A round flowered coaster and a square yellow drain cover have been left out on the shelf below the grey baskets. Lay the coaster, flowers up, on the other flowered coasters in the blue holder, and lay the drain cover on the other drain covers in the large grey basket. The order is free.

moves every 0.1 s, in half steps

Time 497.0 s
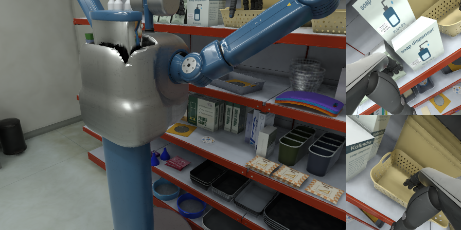C524 R579515588500600500568500573137t521485675i530648677m506649678r482650673l460647646e611497475 L497514636500600501432501427136t521516675i530351677m506351678r482350673l460353646e370477647

R498498498 L498498498
R495484495 L491498493
R490464489 L481498485
R478444477 L468498475
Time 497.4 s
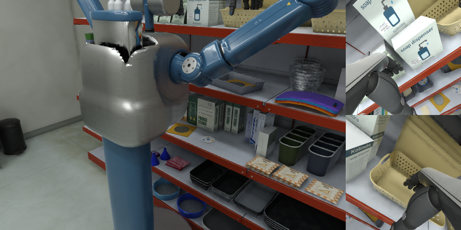C524 R579511587500600500568500573137t521485675i530648677m506649678r482650673l460647646e611496475 L495514634500600500432501427136t521516675i530351677m506351678r482350673l460353646e369478647

R461436460 L456498467
R445446438e474480476 L444504467500502500500
R432468420e475490459 L432510470498504500500
R430490406e480504449 L427520489498508498500
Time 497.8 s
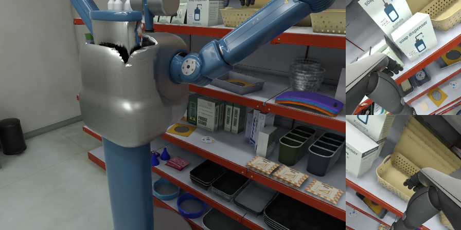C524 R568502574501600500568499573137t521485675i530649677m506649678r482650673l460647646e606492470 L484516628501600500430501428136t521516675i530351677m506351678r482350673l460353646e361483646

R433504399500498502500e487518445 L429526510496512499500
R455520398503498506500e509548446 L432534529496516499500
R483540397505498507500e529580439 L437538538496516501500
R517560404508498511500e542614436 L442540540496516501500
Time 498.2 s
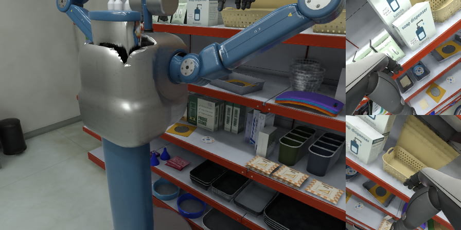C524 R561507554499600505568497574137t521484675i530649677m506649678r482650673l460647646e607502458 L470523634504600498423501436136t521516675i530351677m506351678r482350673l460353646e350502656

R543570414508498513500e549638439 L443538536496516501500
R559574424508498515500e536648437 L443534534496516501500
R560572432510498513500 L445532533496514501500
R557570436510498511500 L445532533496514501500
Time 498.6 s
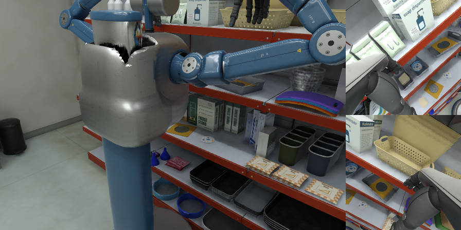C524 R572522540489599513567497575137t521485675i530649677m506649678r482650673l460647646e614530444 L459530641505600494417501444136t521516675i530351677m506351678r482350673l460353646e344526667

R553568439510498511500 L442532532498514500500
R553568439510498511500 L443534534498514500500
R555568440512498510500 L445534535498514502500
R557570440511500508500 L447534535496514503500
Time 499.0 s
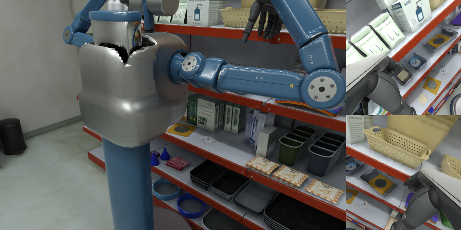C524 R583536529481596521565496576137t521485675i530649677m506649678r482650673l460647646e607560427 L448537647505599491412501453136t521516675i530351677m506351678r482350673l460353646e343549674

R559572438511500508500e430632442 L445532533496514503500
R560572436512500510500 L441534536496516501500
R560574434514500510500 L439536536496516503500
R562578431512500510500 L439538538496516503500e517598507
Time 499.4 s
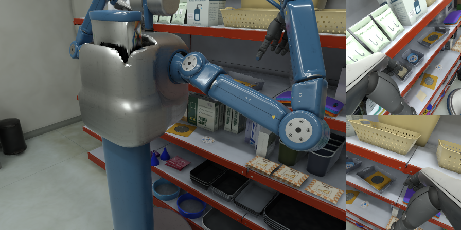C524 R595551517473592529565495576137t521484675i530649677m506649678r482650673l460647646e591587416 L437544654505599487408500462136t521516675i530351677m506351678r482350673l460353646e347572678

R555572438511500508500 L445534533498514502500
R545558450507502507500e444574489 L456528527498512502500
R534544462505502503500e461554496 L465524520501508504500e498540490
R531538467505502503500e465542499 L471522519501508504500e480526477
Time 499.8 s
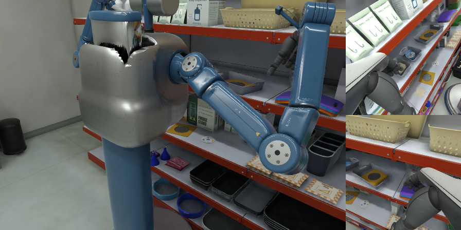C524 R604562508468588534565494576137t521484675i530649677m506649678r482650673l460647646e577604412 L428550660505599486405500469136t521516675i530351677m506351678r482350673l460353646e350587678

R529540465505502503500e463540498 L468524517498506502500e474526464
R528546461503504504500e461540498 L468528515498506502500e472530462
R528550461502504502500e461538498 L466530516500506502500e473530458
R530554461500506502500e459538498 L467532520500506502500e471532456
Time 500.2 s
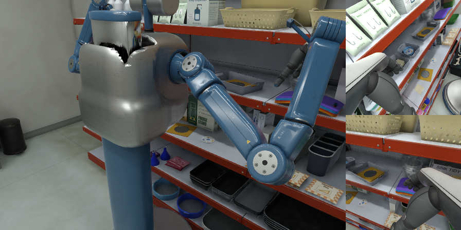C524 R610572501466586538567494574137t521484675i530649677m506649678r482650673l460647646e569612412 L422556663503599484404499473136t521516675i530351677m506351678r482350673l460353646e344594670

R533568454498510502500e449542500 L463542522500506500500e469540448
R536582448496514501500e441546499 L459552525500506500500e469546436
R532594446490520500500e431546499 L459562523500506500500e469550432
R524598448483524497500e427542500 L461566521500504502500e468546428
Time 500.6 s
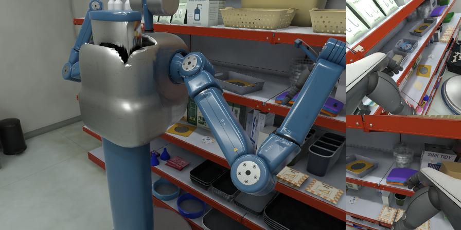C524 R618589491468587538575498567137t521484675i530649677m506649678r482650673l460647646e558622412 L415567668503599483403499477136t521516675i530351677m506351678r482350673l460353646e338603658

R513594455479528495500e425534498 L464570518e467542420
R506588463475530494500 L466570516e464534413
R501584469471532497500e415488473 L470574513504500501500e463528407
R499580472471532497500e415472465 L476576512504498501500e462522401
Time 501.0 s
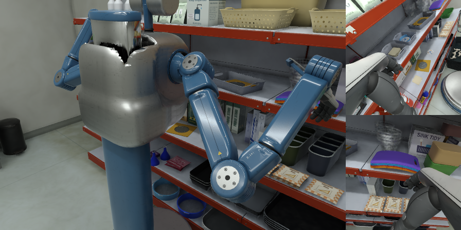C524 R620607484477593529587506549137t521484675i530649677m506649678r482650673l460647646e542626410 L409582672501599484403498478136t521516675i530351677m506351678r482350673l460353646e331611641

R500578474471532499500e427474473 L481576509504496501500e461514399
R502576473472532501500e437468474 L483576507504494501500e473520405
R504576475472532502500e444448468 L486578504506492501500e484526411
R504578475474532504500e454446469 L488580504506492501500e485520409
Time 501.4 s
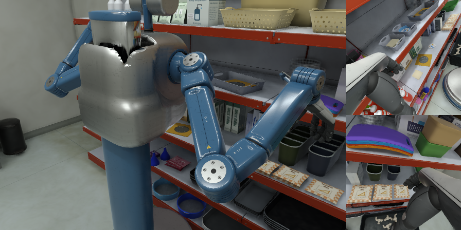C524 R621623477480597515595515527137t521484675i530649677m506649678r482650673l460647646e529618403 L405598673501599486404497473136t521516675i530351677m506351678r482350673l460353646e326614622

R504578477474532504500e467436469 L488578504506492501500e490520414
R504576477475532506500e485434470 L489578506506494501500e500530427
R506574477475532508500e504434473 L491576506506494499500
R506574477477534510500e518428475 L491572506504494501500
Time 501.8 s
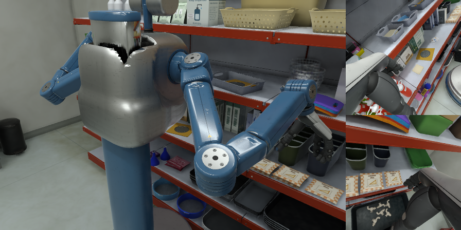C524 R622639472476597504597524502137t521484675i530649677m506649678r482650673l460647646e526606398 L402614674501599488405497469136t521516675i530351677m506351678r482350673l460353646e325619606

R507568479479530509500 L493560505504494501500
R507560481481526509500 L494548503504496501500
R506546487485520507500 L496536503504496499500
R505530491490514504500e524492500 L498524502
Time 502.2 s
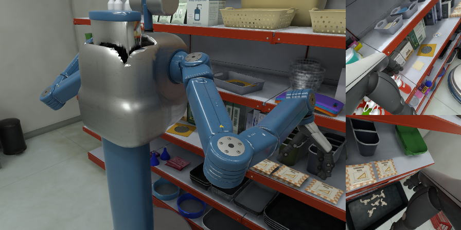C524 R623651468470595498594529482137t521484675i530649677m506649678r482650673l460647646e532596395 L401624675500600490406497466136t521516675i530351677m506351678r482350673l460353646e328625598

R501514496494508501500 L498512502
hold
L498500500
hold
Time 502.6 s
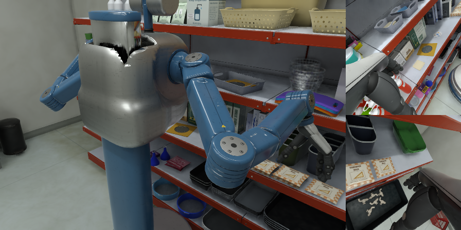C524 R623652467470595497594529479137t521484675i530649677m506649678r482650673l460647646e534596395 L401625675500600491406497466136t521516675i530351677m506351678r482350673l460353646e328626597

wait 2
R500500502
hold
Re500496500 Le501496496
R500500500e498490500 L500502500e503492491
Re496484501 Le504488489
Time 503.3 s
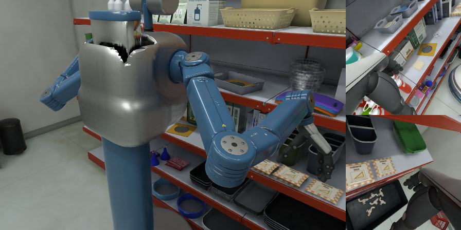C524 R623652467470595497594529479137t521484675i530649677m506649678r482650673l460647646e534595395 L401625675500600491406497466136t521516675i530351677m506351678r482350673l460353646e328625596

Re496482501 Le506486487
Re496478501 Le506484485
Re496474501 Le507480481
R498500500500500500500e494472501 Le509478478
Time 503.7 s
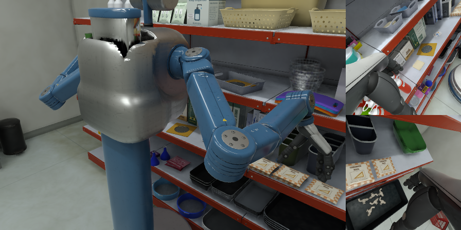C524 R623652467470595497593529479137t521484675i530649677m506649678r482650673l460647646e533591395 L401625675500600490406497466136t521516675i530351677m506351678r482350673l460353646e329622593

Re494470503 Le511476478
Re494468503 Le510474476
R500500500e496466503 Le512472476
Re496464503 Le512472476
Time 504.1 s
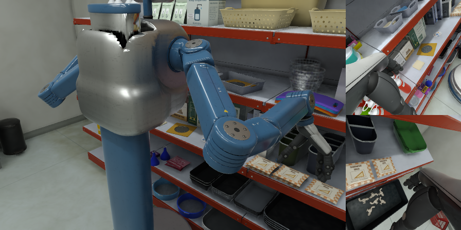C524 R623652467470595497593529479137t521484675i530649677m506649678r482650673l460647646e533584396 L401625675500600490406497466136t521516675i530351677m506351678r482350673l460353646e331616589

Re496464503 Le512472476
Re496464503 Le512470476
Re496464503 Le512468476
Re498464502 Le513468478
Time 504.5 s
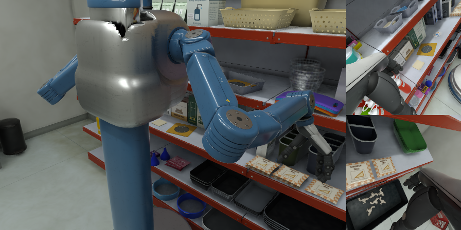C524 R623652467469595497593529479137t521484675i530649677m506649678r482650673l460647646e533577396 L401625675500600490406497466136t521516675i530351677m506351678r482350673l460353646e334610585

Re499466504 Le513470478
Re499468504 Le513470480
Re499468504 Le513468480
Re499468504 Le513468480
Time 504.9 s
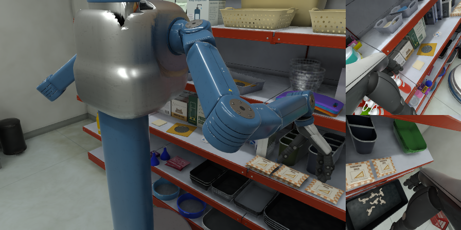C524 R623652467469595497593529479137t521484675i530649677m506649678r482650673l460647646e533570397 L401625675500600490406497466136t521516675i530351677m506351678r482350673l460353646e336604581

Re499470504 L500498500e513466480
Re499472506 Le513466480
Re499476504 Le512470484
Re499480504 Le508476489
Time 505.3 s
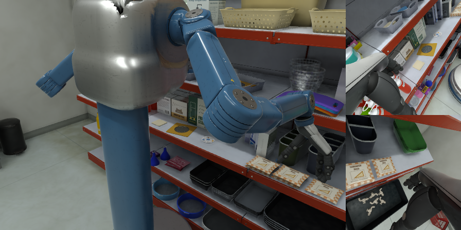C524 R623652467470595497593529479137t521484675i530649677m506649678r482650673l460647646e533564398 L401625675500600490406497466136t521516675i530351677m506351678r482350673l460353646e338597577

R498496500e498484502 Le507482491
Re498488502 Le505486491
Re498490502 Le505490493
L500498500
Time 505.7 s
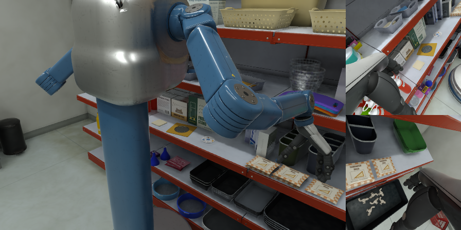C524 R623652467470595497593529479137t521484675i530649677m506649678r482650673l460647646e533561398 L401625675500600491406497466136t521516675i530351677m506351678r482350673l460353646e339594576

hold
hold
hold
hold
Ri499500500m500493500r500499500
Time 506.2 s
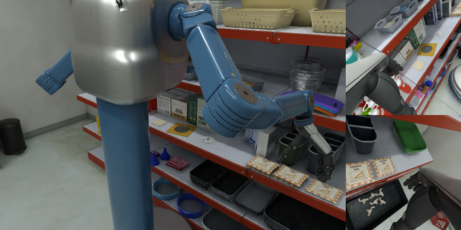C524 R623652467470595498593529479137t521484675i530649677m506649678r482650673l460647646e533561398 L401625675500600491406497466136t521516675i530351677m506351678r482350673l460353646e340594576

Ri496500500m500460494r500474501l501492504
Ri494500500m501425466r501432485l504456509
Ri493500499m503427440r503412443l509416484
Rm503457437r503439428l509419444
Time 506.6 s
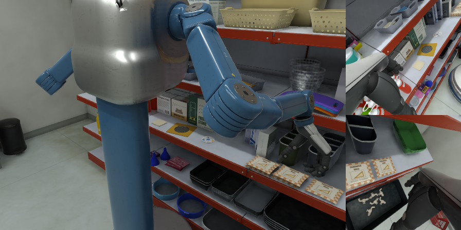C524 R623652467470595498593529479101t521484675i523646677m508568631r484565637l466578645e533561398 L401625675500600491406497466136t521516675i530351677m506351678r482350673l460353646e340594576

Rm502486461r502477441l507457432
Rl502492459
Rr501500493l499504487
Rm500500499r501500497l500501496
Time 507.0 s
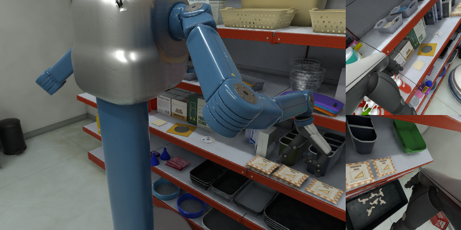C524 R623652467470595498593529479097t521484675i522643678m509561606r486557596l470556588e533561398 L401625675500600491406497466136t521516675i530351677m506351678r482350673l460353646e340594576

Rr500500498 Li499500500m500507500r500501500
Li496500500m500540494r500526501l501508504
Rl501500499 Li494500500m501575465r501568485l504544509
Li493500499m503573440r503588443l509584484
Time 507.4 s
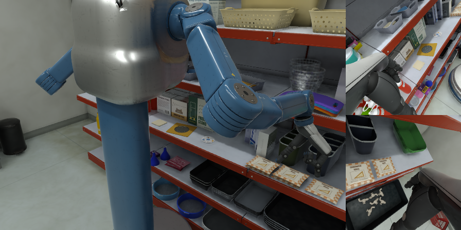C524 R623652467470595498593529479097t521484675i522643678m509562606r486557594l470556585e533561398 L401625675500600491406497466112t521516675i525351677m505412658r483401667l462382655e340594576

Lm504543438r503561428l509581444
Rl500500499 Lm502514462r502523446l506542435
Lr501502474l501507460
Lm500501496l500498484
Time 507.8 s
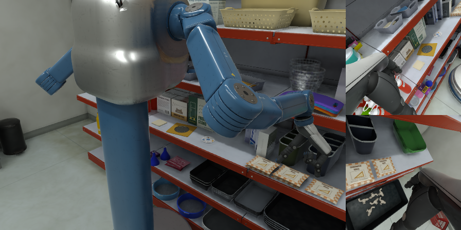C524 R623652467470595498593529479097t521484675i522643678m509562606r486557594l470556585e533561398 L401625675500600491406497466097t521516675i522357678m509438607r486443598l469445590e340594576

Lr500500494
Ll501500497
Ll500500498
hold
R500498500e502492498
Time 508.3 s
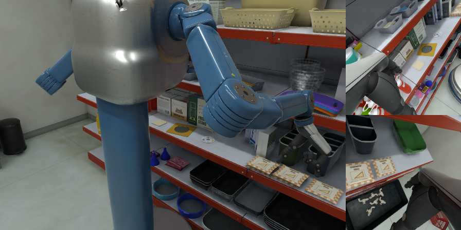C524 R623652467470595498593529479097t521484675i522643678m509562606r486557594l470556585e533561398 L401625675500600491406497466097t521516675i522357678m509438606r486443594l469445585e340594576

R500498498502502500500e499488496
R500498498502504500500e501486496 Ll501500500
R498498498502504500500e503486495
R498496498504504499500e501482494
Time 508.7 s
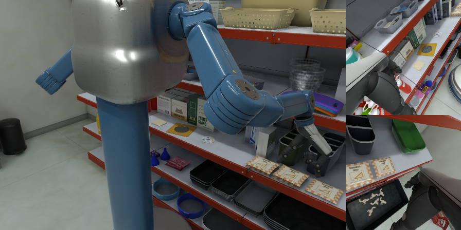C524 R623652467470595499593529478097t521484675i522643678m509562606r486557594l470556585e534558398 L401625675500600491406497466097t521516675i522357678m509438606r486443594l470445585e340593576

R498496498504504499500e501482494
R500496498504506499500e503480493
R500496498504506499500e505478493
R500496498504506499500e505474491
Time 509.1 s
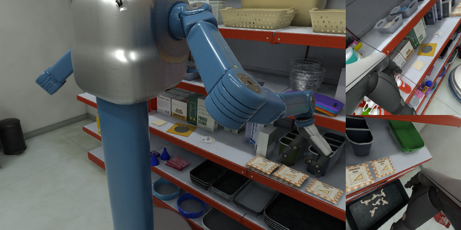C524 R622651467470595503592529475097t521484675i522643678m509562606r486557594l470556585e534554396 L401625675500600491406497466097t521516675i522357678m509438606r486443594l470445585e340594576

R498496498504506499500e505472491
R498494498506508501500e505470491
R498494498506508501500e507470493
R497494496506508501500e507468493
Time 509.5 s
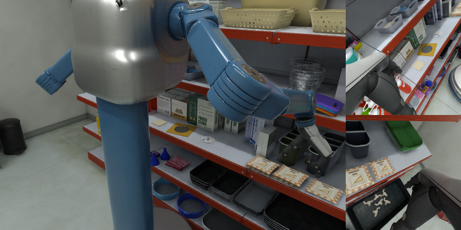C524 R622650466470595509591531471097t521484675i522643678m509562606r486557594l470556585e535549395 L401625675500600491406497466097t521516675i522357678m509438606r486443594l470445585e340594576

R498494498506508499500e509464492
R498494498508510499500e509460492
R498494500508512501500e511464494
R496494501508512501500e509464494
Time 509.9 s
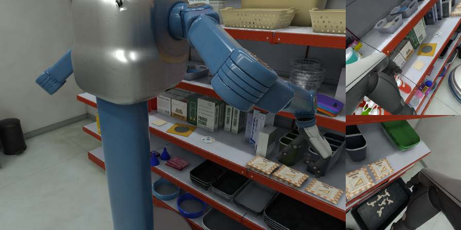C524 R622649466471594516588533467097t521484675i522643678m509562606r486557594l470556585e537541393 L401625675500600491406497466097t521516675i522357678m509438606r486443594l470445585e340594576

R498492502508512501500e513458494
R496492503508512501500e515456495
R497494505509512503500e517456495
R497494505511512502500e520456499
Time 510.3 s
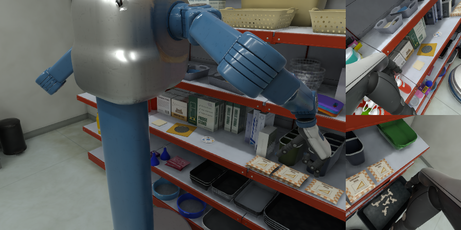C524 R621648467472593524585536461097t521484675i522643678m509562606r486557594l470556585e540533392 L401625675500600491406497466097t521516675i522357678m509438606r486443594l470445585e340593576

R497494507511514502500e522452498
R495492505511516502500e520454501
R495492507511516504500e520456501
R495492509511516504500e520456501
